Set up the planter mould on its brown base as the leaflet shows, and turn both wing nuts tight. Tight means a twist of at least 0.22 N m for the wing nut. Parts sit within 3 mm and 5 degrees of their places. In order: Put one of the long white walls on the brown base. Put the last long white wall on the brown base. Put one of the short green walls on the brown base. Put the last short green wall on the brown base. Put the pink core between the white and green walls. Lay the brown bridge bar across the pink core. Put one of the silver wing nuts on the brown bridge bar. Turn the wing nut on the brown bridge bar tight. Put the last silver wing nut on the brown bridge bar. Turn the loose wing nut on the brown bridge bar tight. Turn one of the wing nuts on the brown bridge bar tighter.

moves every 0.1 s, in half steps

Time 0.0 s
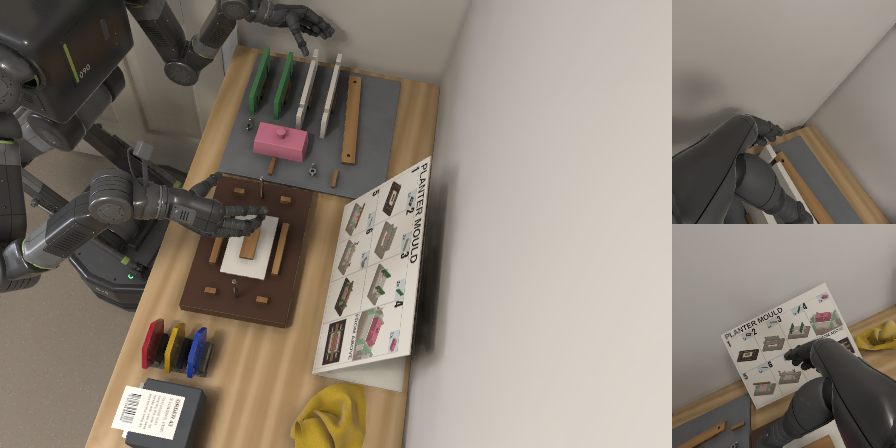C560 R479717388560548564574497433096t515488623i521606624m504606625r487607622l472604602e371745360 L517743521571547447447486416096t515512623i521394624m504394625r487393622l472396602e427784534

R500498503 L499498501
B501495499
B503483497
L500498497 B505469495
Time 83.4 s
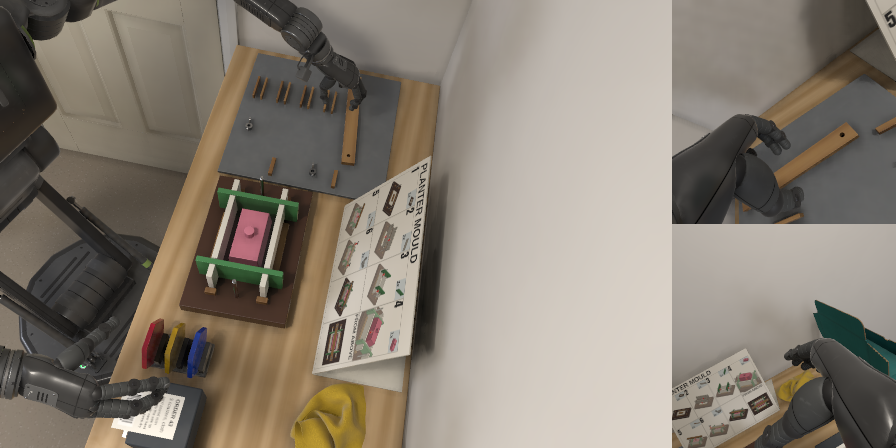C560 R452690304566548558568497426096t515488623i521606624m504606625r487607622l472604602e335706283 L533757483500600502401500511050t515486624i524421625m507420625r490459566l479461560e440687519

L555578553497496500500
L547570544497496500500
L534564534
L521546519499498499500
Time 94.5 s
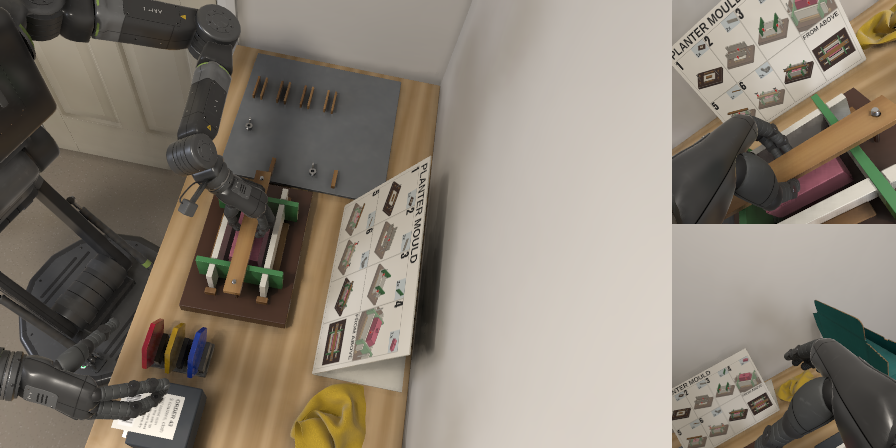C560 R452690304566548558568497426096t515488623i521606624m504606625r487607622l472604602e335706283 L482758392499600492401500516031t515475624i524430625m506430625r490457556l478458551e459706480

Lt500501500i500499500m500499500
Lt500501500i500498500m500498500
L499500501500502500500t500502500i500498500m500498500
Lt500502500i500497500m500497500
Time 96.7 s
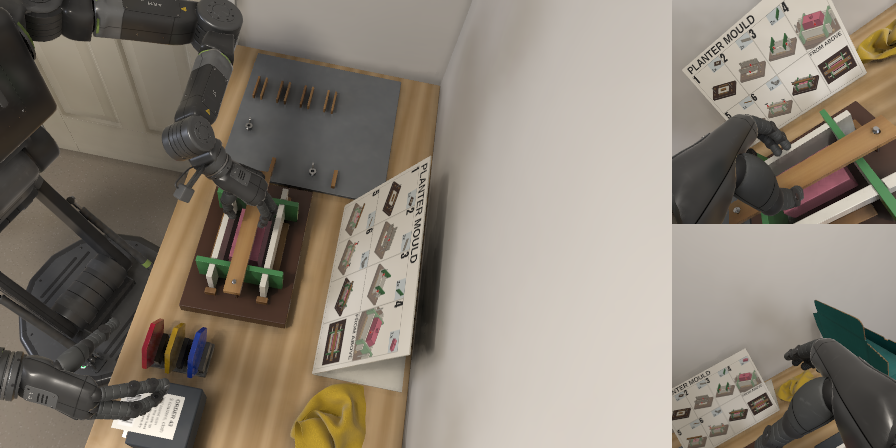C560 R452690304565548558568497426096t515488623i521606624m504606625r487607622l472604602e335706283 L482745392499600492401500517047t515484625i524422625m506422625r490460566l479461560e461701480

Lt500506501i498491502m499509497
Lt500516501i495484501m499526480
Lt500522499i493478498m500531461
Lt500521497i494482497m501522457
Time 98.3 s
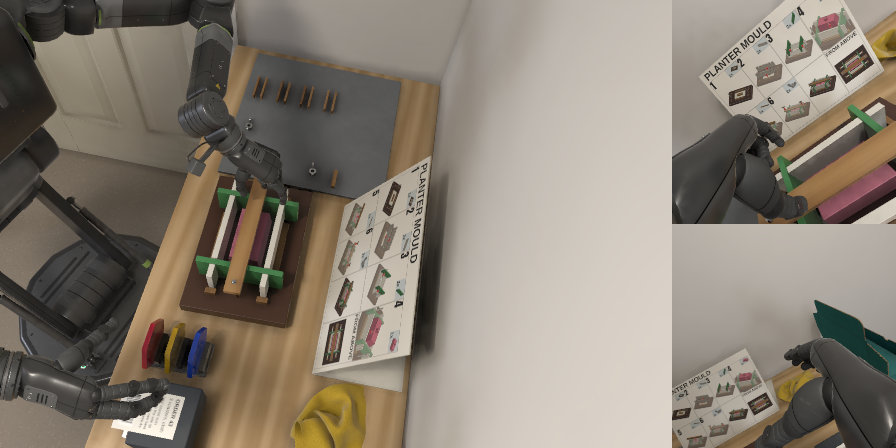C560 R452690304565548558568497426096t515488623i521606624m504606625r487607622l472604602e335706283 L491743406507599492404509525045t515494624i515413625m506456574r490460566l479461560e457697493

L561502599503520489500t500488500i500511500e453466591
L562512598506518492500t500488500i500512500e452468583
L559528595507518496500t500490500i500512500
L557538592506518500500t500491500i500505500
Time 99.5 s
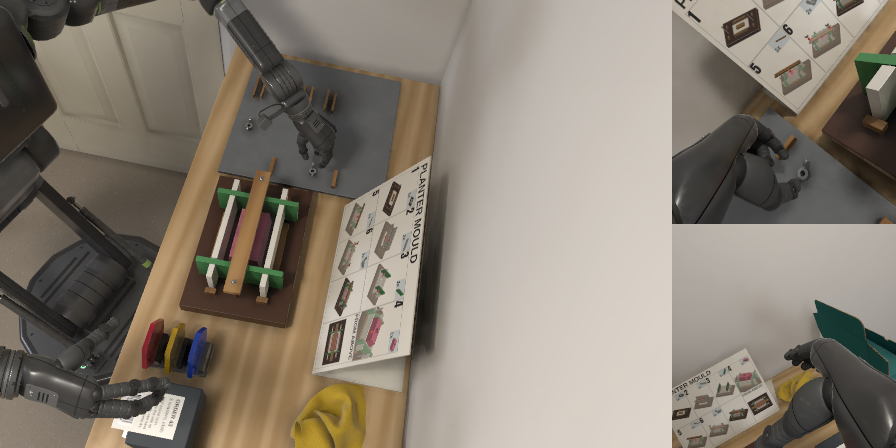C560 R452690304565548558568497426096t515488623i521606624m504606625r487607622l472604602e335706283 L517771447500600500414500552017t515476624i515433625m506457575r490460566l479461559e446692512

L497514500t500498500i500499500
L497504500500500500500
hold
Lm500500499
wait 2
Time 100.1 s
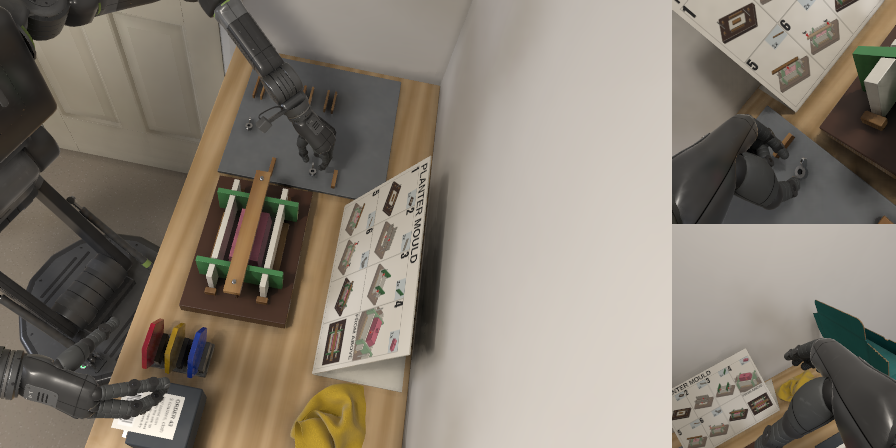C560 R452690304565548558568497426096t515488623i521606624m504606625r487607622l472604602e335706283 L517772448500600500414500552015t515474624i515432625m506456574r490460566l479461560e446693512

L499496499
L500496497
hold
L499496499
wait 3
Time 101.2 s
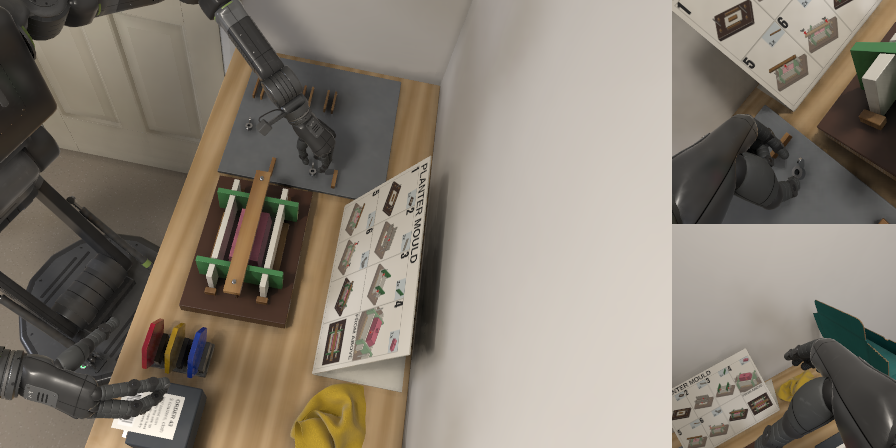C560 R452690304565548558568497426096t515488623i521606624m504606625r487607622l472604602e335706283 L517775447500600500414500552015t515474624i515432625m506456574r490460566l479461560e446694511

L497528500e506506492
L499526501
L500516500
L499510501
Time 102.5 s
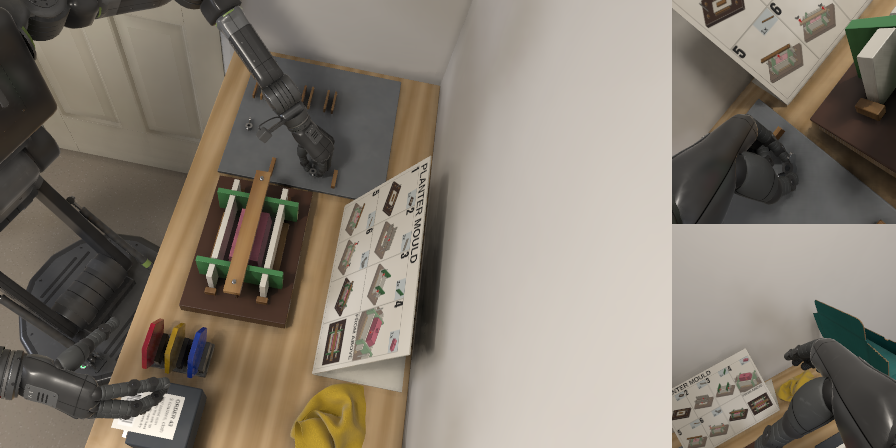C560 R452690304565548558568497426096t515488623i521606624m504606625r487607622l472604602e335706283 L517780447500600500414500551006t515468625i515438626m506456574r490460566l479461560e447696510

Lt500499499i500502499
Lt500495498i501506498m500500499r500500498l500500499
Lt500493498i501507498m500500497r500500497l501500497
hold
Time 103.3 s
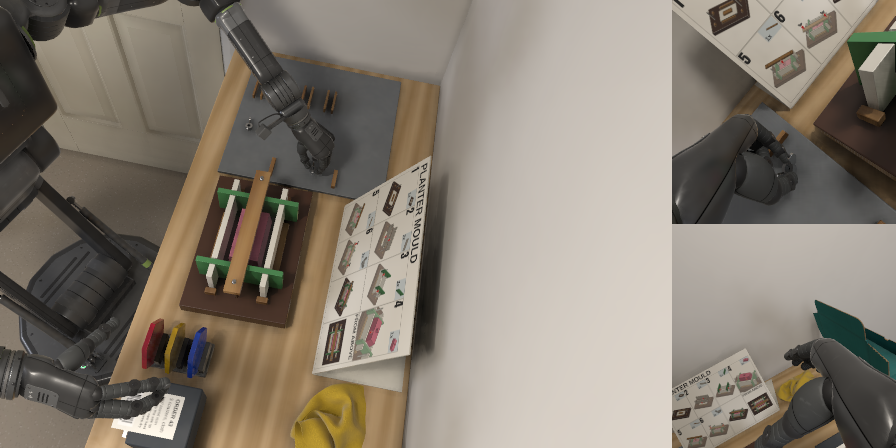C560 R452690304565548558568497426096t515488623i521606624m504606625r487607622l472604602e335706283 L517775446501600500414501551005t515467624i516440625m506456569r490460561l479461555e447695511

L491426464496494487500
L486418444493490481500m500500497r500499498l500499498
L484416427492486477500
L481420416491484476500
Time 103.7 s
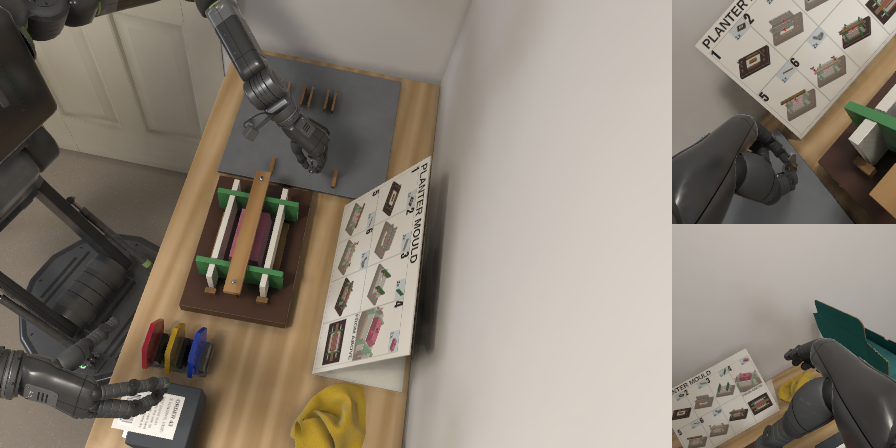C560 R452690304565548558568497426096t515488623i521606624m504606625r487607622l472604602e335706283 L515762437512599497412512545005t515467624i516440625m507456566r491459559l479460553e446693512

L477426409488482476500m500499499r499499499l500499499
L476430407486482480500
L475436406486482485500e531520451
L470440401485482490500e537520437
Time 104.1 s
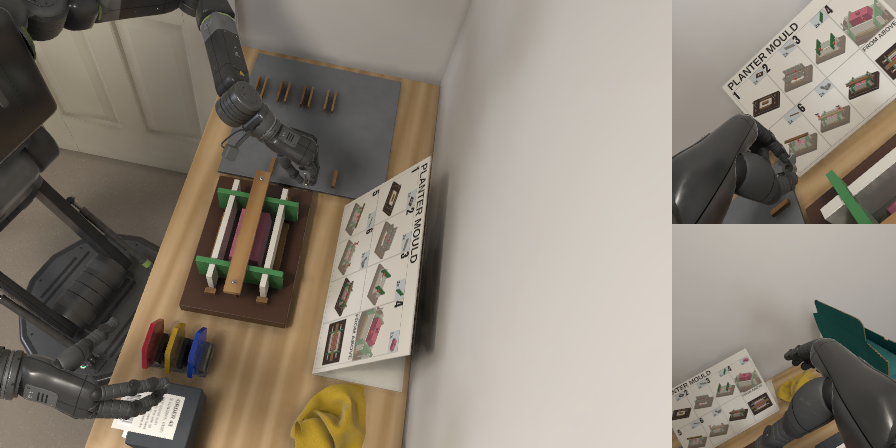C560 R452690304565548558568497426096t515488623i521606624m504606625r487607622l472604602e335706283 L511746415528596490409530531005t515467624i516440625m507455565r490458558l478459552e450697505

L463448400485482495500
L458456400486482500500
L452466400489482505500
L446478399490480510500
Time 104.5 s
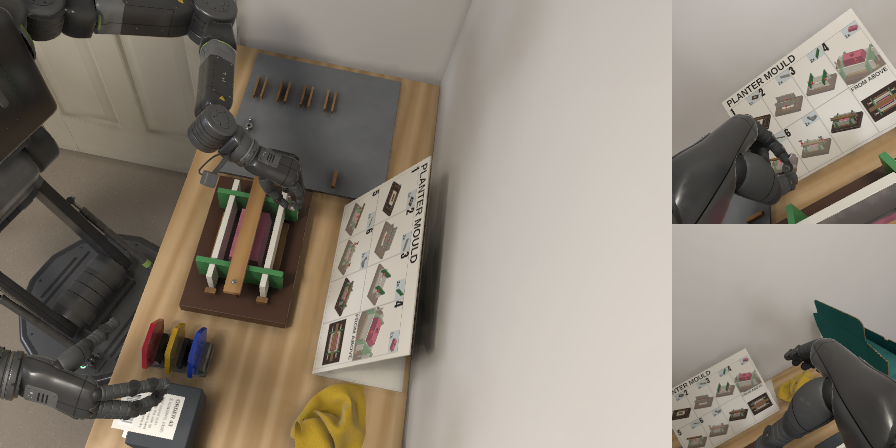C560 R452690304565548558568497426096t515488623i521606624m504606625r487607622l472604602e335706283 L503738395529595485406531516005t515467624i516440625m507455565r490458558l478459552e458703488

L441490402494480514500e526526385
L438502405498480518500e519522377
L435512407504480521500e511518372
L433520415509480524500e500518371
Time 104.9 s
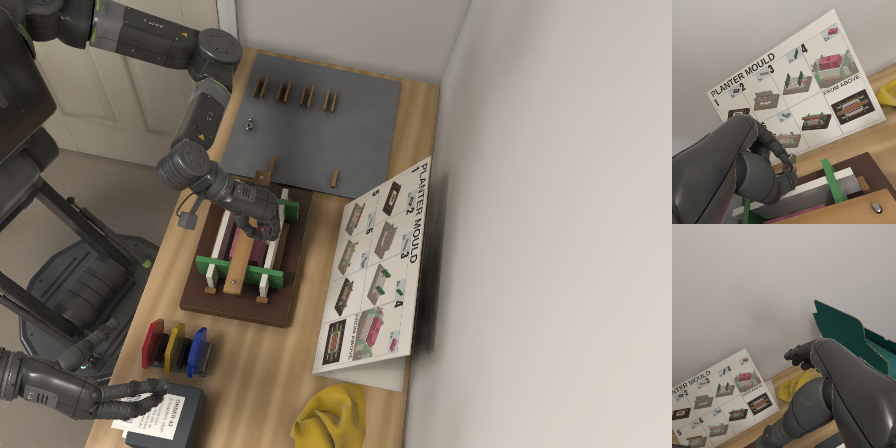C560 R452690304565548558568497426096t515488623i521606624m504606625r487607622l472604602e335706283 L490740376518598488402518502005t515467624i516440625m507455565r490458558l478459552e462708464

L436524420512482524500e491514374
L441530429515484525500e482512385
L451536445515486522500e479512407
L464534462511490517500
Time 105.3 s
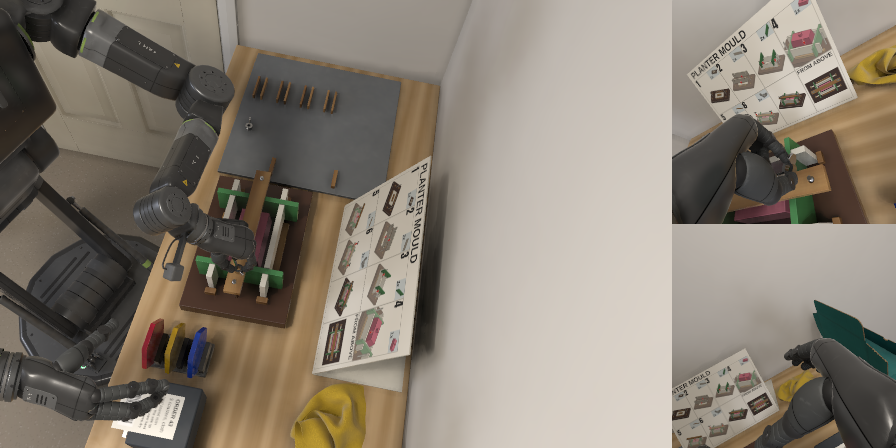C560 R452690304566548558568497426096t515488623i521606624m504606625r487607622l472604602e335706283 L478746362503600498400503492005t515467624i516440625m507455565r490458558l478459552e459711441

L479530478507494510500
L490520493
L497512500
L500504503
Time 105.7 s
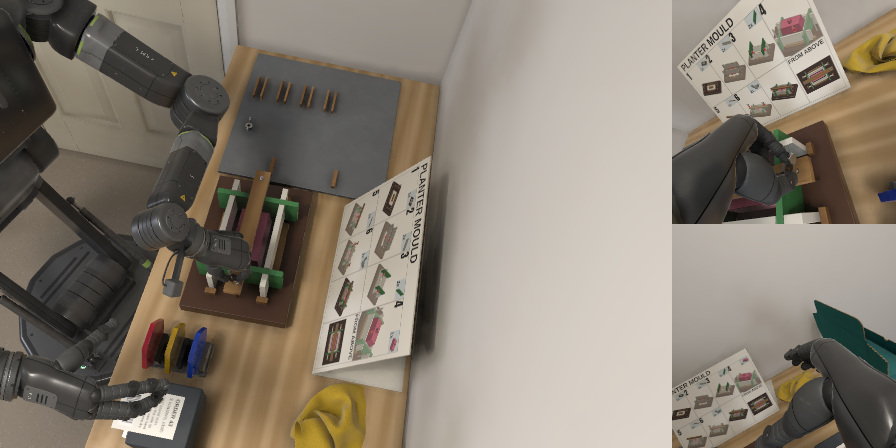C560 R452690304565548558568497426096t515488623i521606624m504606625r487607622l472604602e335706283 L477751360500600501401500490005t515467624i516440625m507455565r490458558l478459552e456713436

hold
hold
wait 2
L500498506t502493498r500499499
hold
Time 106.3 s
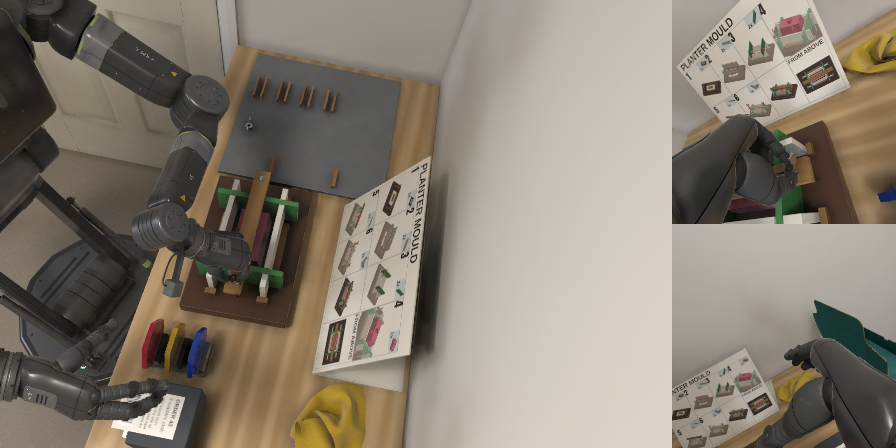C560 R452690304566548558568497426096t515488623i521606624m504606625r487607622l472604602e335706283 L477751360500600500400500490005t515467624i516439625m507455565r490458557l478459552e456713437

hold
hold
hold
L500498503
L500500503
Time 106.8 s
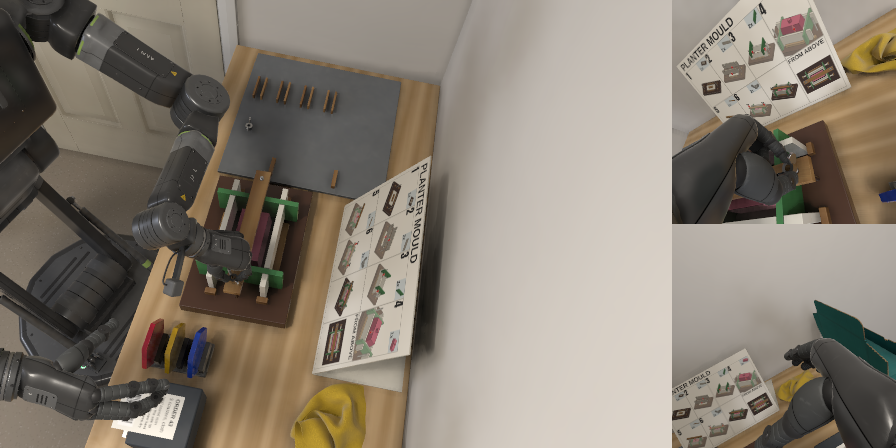C560 R452690304566548558568497426096t515488623i521606624m504606625r487607622l472604602e335706283 L477751361500600500400500490005t516467624i516439625m507455565r490458557l478459552e456713437

L500502503
L500504503
L500506503
L500506503
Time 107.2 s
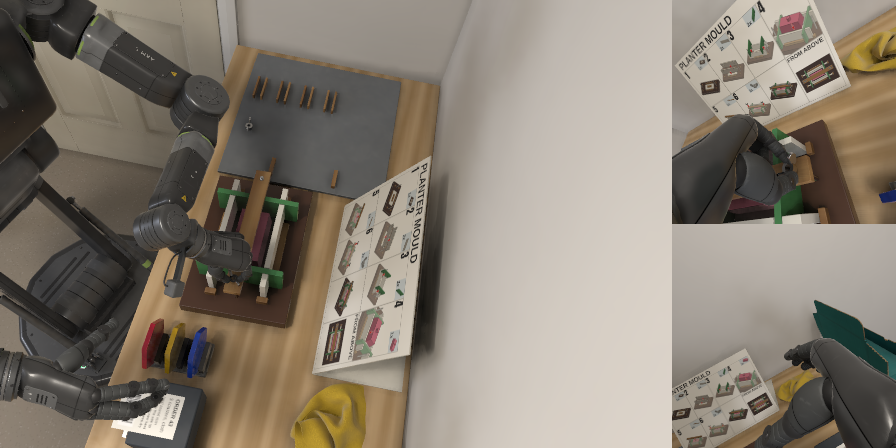C560 R452690304566548558568497426096t515488623i521606624m504606625r487607622l472604602e335706283 L477752361500600500400500490005t516467624i516439625m507455565r490458557l478459552e456713437

L500506503
L500504503
L500504503
hold
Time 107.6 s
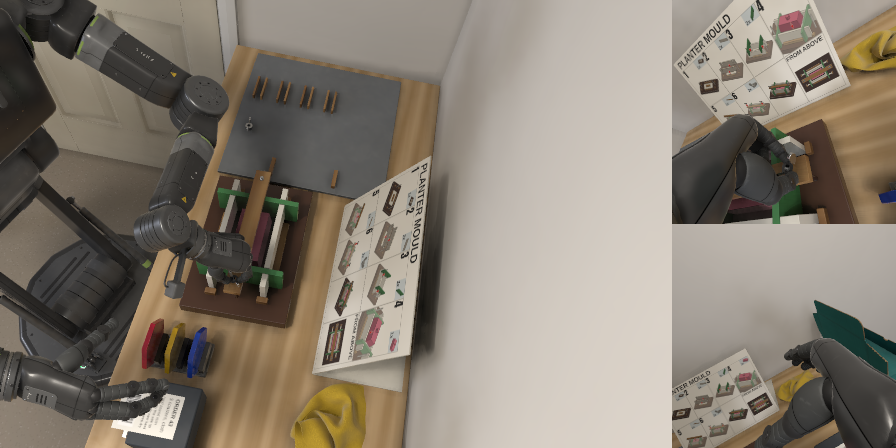C560 R452690304566548558568497426096t515488623i521606624m504606625r487607622l472604602e335706283 L477753361500600500400500490005t516467624i516440625m507455565r490458557l478459552e456714437

L500498503
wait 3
Lt500494498
hold
L500498503500502500500
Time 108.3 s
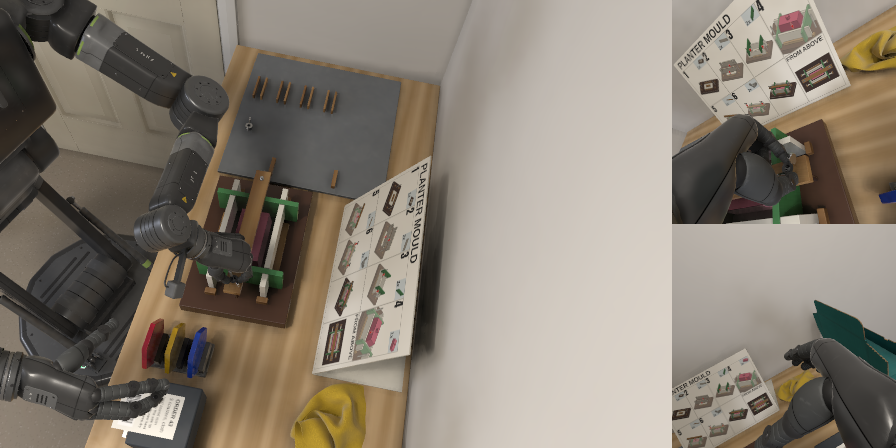C560 R452690304566548558568497426096t515488623i521606624m504606625r487607622l472604602e335706283 L477753361500600500400500490005t516468624i516440625m507455565r490458557l478459552e456714437

L498498504500524500500
L498498504500552500500
L498498504499570501500
L498498504499574501500t499494499i501505499
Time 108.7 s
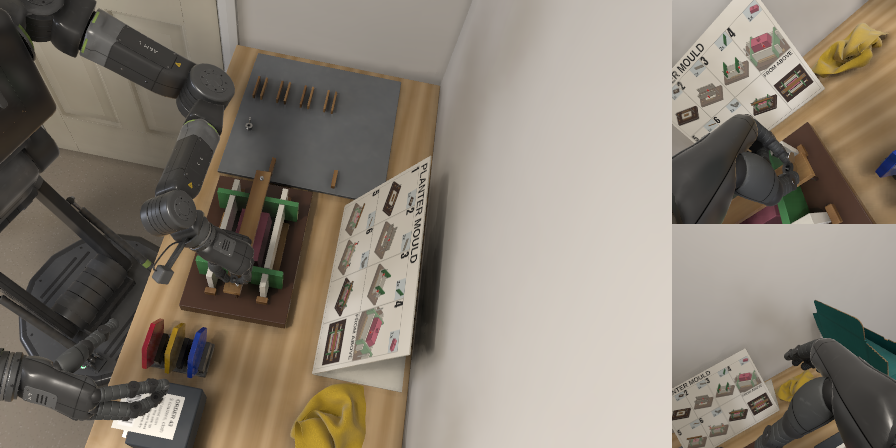C560 R452690304566548558568497426096t515488623i521606624m504606625r487607622l472604602e335706283 L477753361500600501403500525006t517467624i516439625m507455565r490458557l478459552e458713444

L500498503497552500500t499498500i500502500e513486546
L499498501499524499500t499500500i500500499
L499498501500506500500t499501500i500499500
Lt499502500i500498500
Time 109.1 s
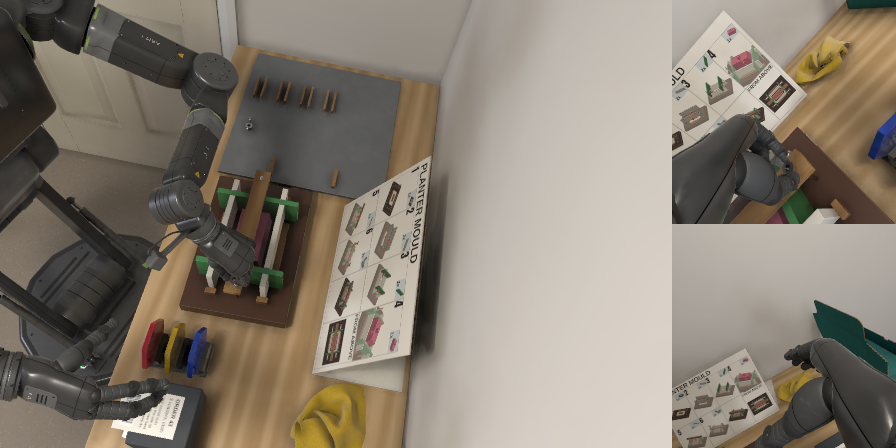C560 R452690304566548558568497426096t515488623i521606624m504606625r487607622l472604602e335706283 L477753361500600501409500541008t517469624i515438625m507455565r490458557l478459552e460711450

Lt499503500i500498500
Lt499505500i500496500
Lt499510500i500490500m500502503r500500502l500501502
Lt499511500i500488500m500501504r500502506l501502505
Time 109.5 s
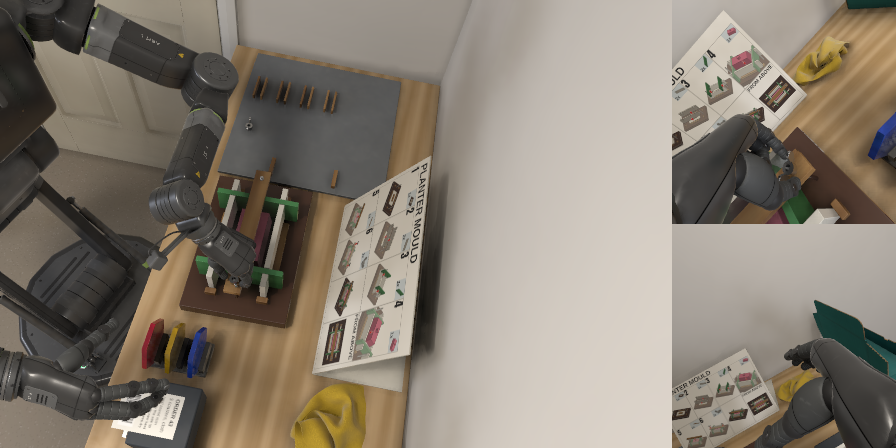C560 R452690304565548558568497426096t515488623i521606624m504606625r487607622l472604602e335706283 L477753361500600500409500541018t516476624i516430625m507456566r490458558l478460553e460711450

Lt499509500m500500503
Lm500500506r500500504l500500503
Lr500500502l500500503
Lm500500505r500500502l500500502
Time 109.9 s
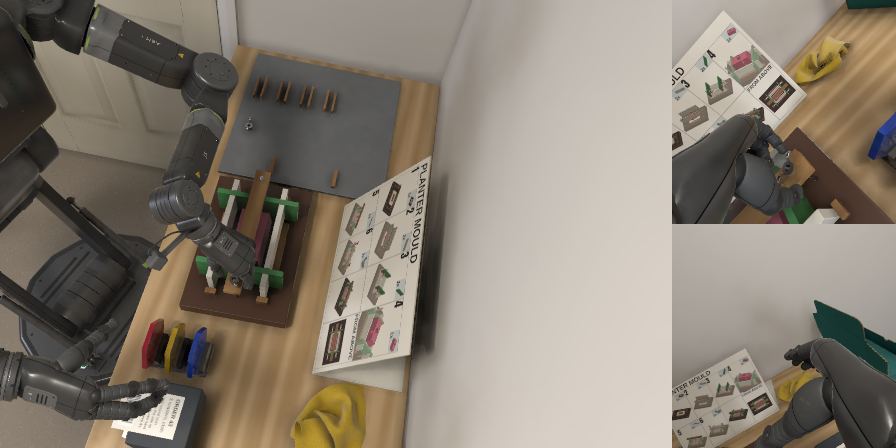C560 R452690304566548558568497426096t515488623i521606624m504606625r487607622l472604602e335706283 L477753361500600500409500541028t515483624i516424625m507457573r490459564l478461558e460711450

Lr500500502
Lr500500502l500500501
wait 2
L480492497
L462486492l501500500
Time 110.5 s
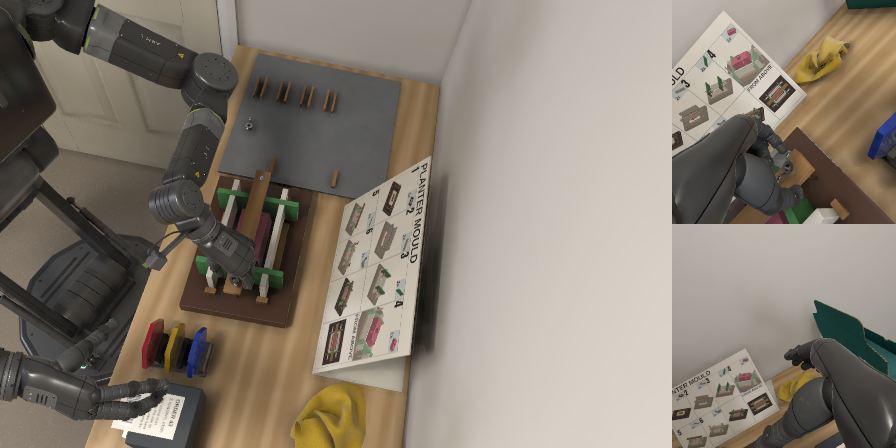C560 R452690304565548558568497426096t515488623i521606624m504606625r487607622l472604602e335706283 L476752360500600500409500541028t515483624i516424625m507456574r490459566l478461559e460711450

L452488490
L455494499
L459498511i500502500
L468498527i500503500
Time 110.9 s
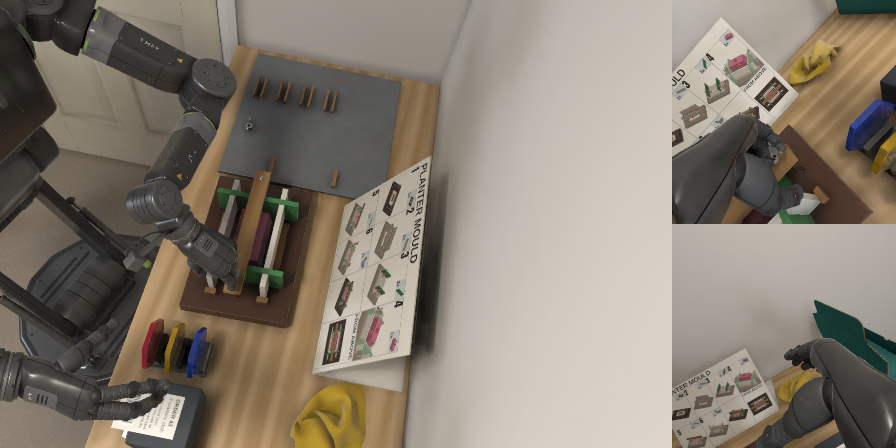C560 R452690304565548558568497426096t515488623i521606624m504606625r487607622l472604602e335706283 L467751359500600500409500541030t515483624i515420626m507456574r490459566l479461559e459713448

L482498539i500504500
L496498542i500505500
L514500541i500506499
L527500535
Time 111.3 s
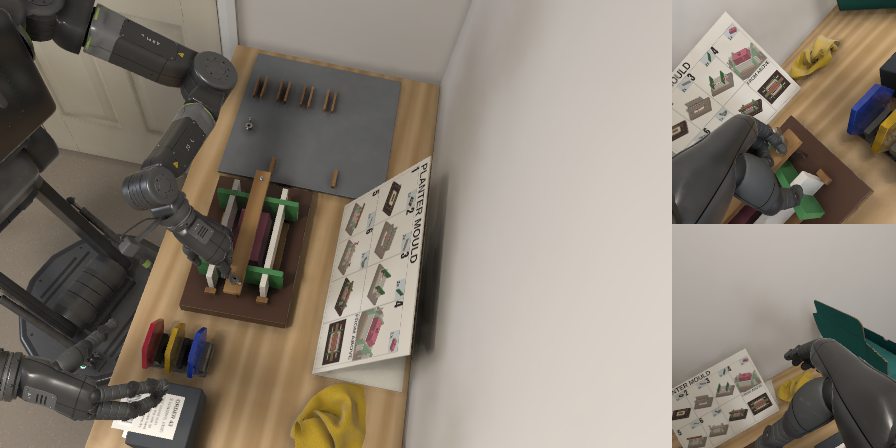C560 R452690304566548558568497426096t515488623i521606624m504606625r487607622l472604602e335706283 L466751366500600500409500541028t515483624i516424625m507456574r490459566l479461559e459713454

L538500522e508488523
L542500507e508486509
L540500487i499497501
L533498474i499495501
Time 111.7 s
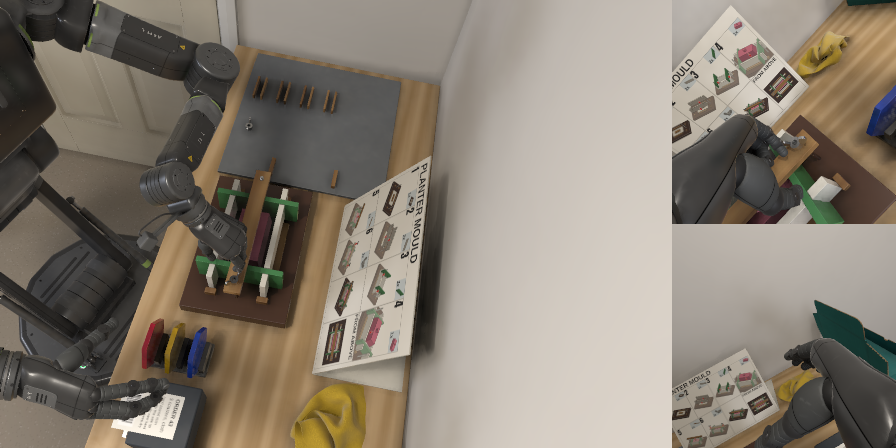C560 R452690304565548558568497426096t515488623i521606624m504606625r487607622l472604602e335706283 L473751368500600500409500541026t515483624i515429625m507456574r490459566l479461559e460711457

L517498465i499494501
L501498460i499495500
L483498464i500495500
L468498472
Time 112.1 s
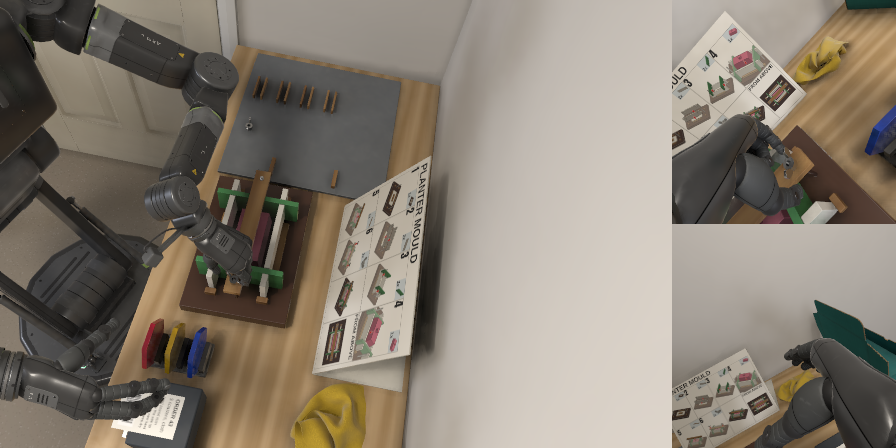C560 R452690304565548558568497426096t515488623i521606624m504606625r487607622l472604602e335706283 L475752362500600501409499541029t515483624i514424625m507456574r490459566l479461559e460711450

L461498487
L458498502
L463498519i501503500
L469498532
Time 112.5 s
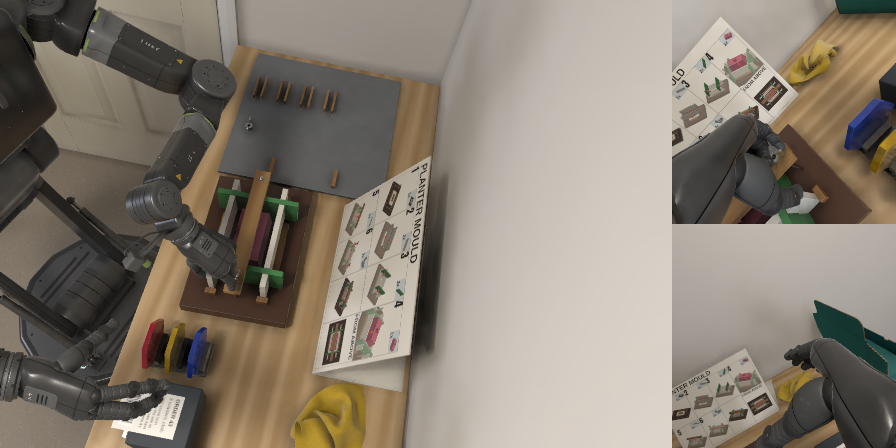C560 R452690304566548558568497426096t515488623i521606624m504606625r487607622l472604602e335706283 L467751360500600500409500541031t515483624i514418625m507456574r490459566l479461559e459713448

L486500541i501506500e505498534
L500500544i501507500
L516498540i500508500
L529498533i500506500
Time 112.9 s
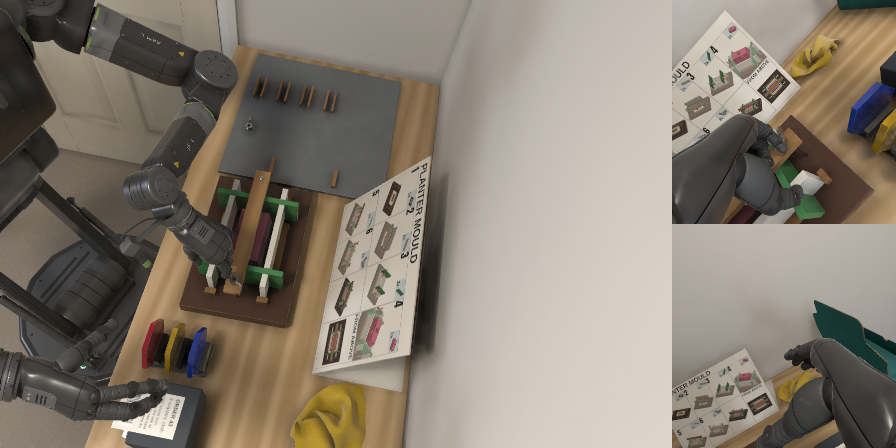C560 R452690304566548558568497426096t515488623i521606624m504606625r487607622l472604602e335706283 L466752367500600500409500542028t515483624i516424625m507456574r490459566l479461559e460713455

L542498518i499503500
L547500503i499500500
L541500486i498497500
L529498473i498494500
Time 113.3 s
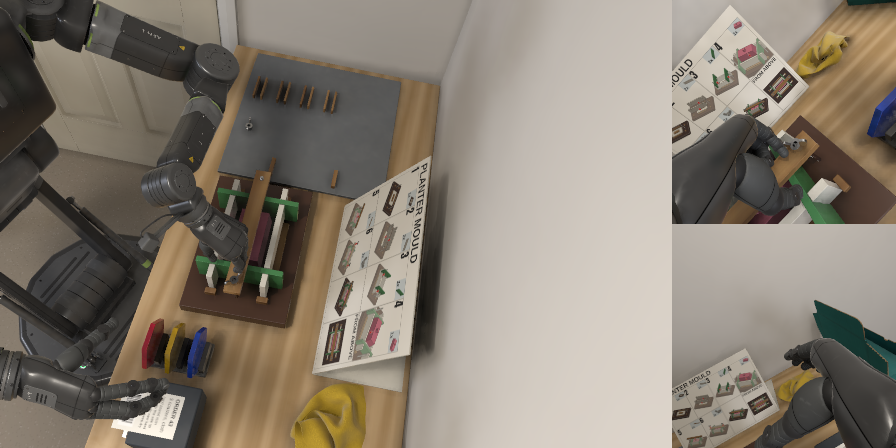C560 R452690304566548558568497426096t515488623i521606624m504606625r487607622l472604602e335706283 L473752368500600501409500541025t515483624i516430625m507456574r490459566l479461559e460712457

L512498464i499493500
L496498460i500493500
L481498465
L468498475i500496500
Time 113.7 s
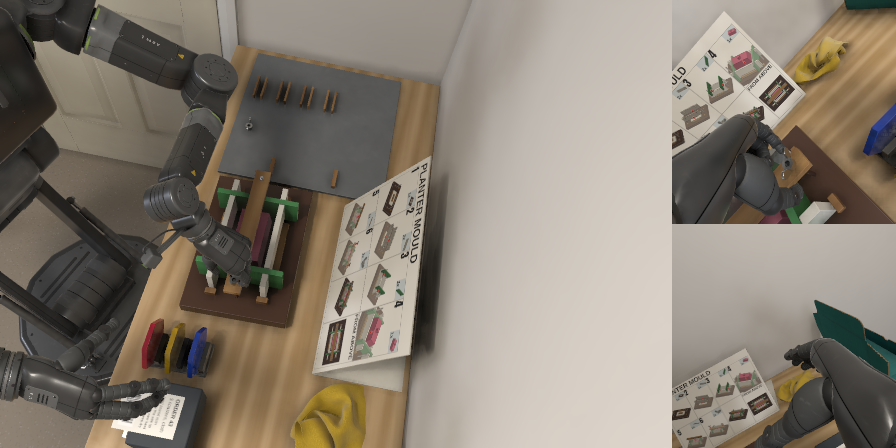C560 R452690304565548558568497426096t515488623i521606624m504606625r487607622l472604602e335706283 L474752360500600501409500541029t515483624i514422625m507456574r490459566l479461559e460712449

L459498492e498502486
L456498506i501501501
L464498523
L475500535i502505500
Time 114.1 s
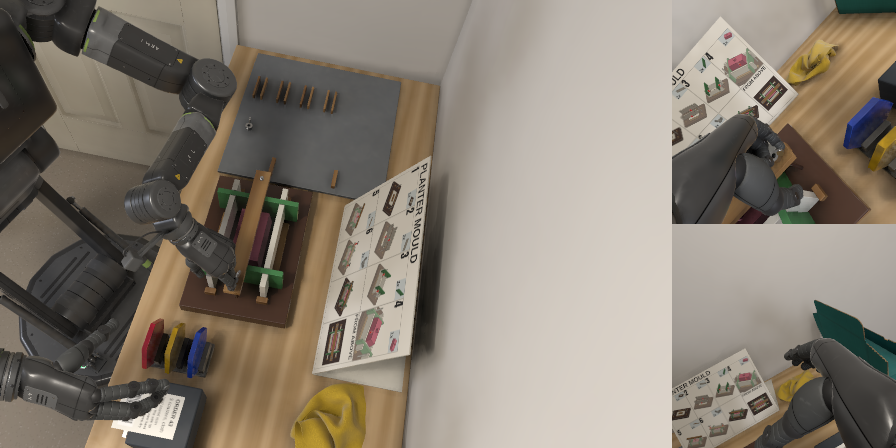C560 R452690304566548558568497426096t515488623i521606624m504606625r487607622l472604602e335706283 L467752360500600500409500541032t515483624i514417626m507456574r490459566l479461559e459713448

L489500541i501507500
L503500544i501508500
L520498539i500508500
L534498531i499506499
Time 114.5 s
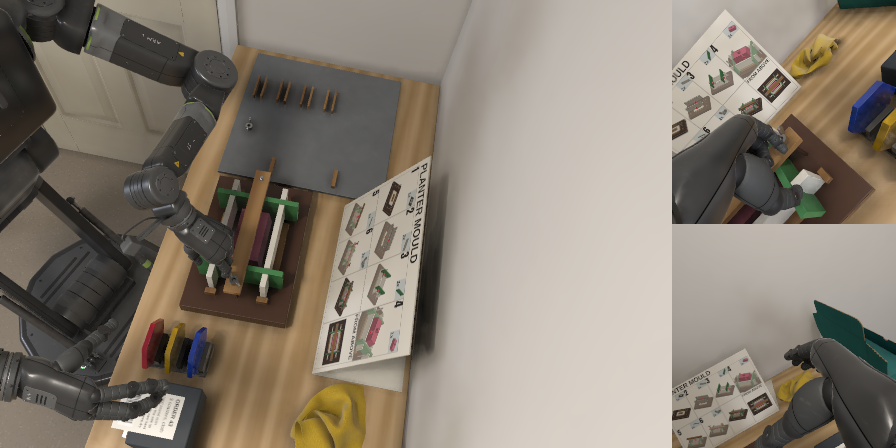C560 R452690304566548558568497426096t515488623i521606624m504606625r487607622l472604602e335706283 L466752367500600500409500542028t515483624i517425626m507456574r490459566l479461559e459713455

L543498514
L542500498i498499499
L536500483i499496500
L526498470i499494501e504490472
